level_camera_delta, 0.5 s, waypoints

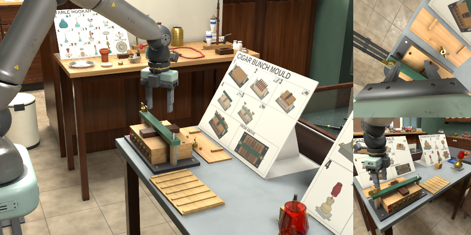R -53 492 1403, 0 100 1, 90 0 -44, 62. Camera 612, 0 35 94, 100 0 0

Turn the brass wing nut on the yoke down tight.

R461501528499462499499
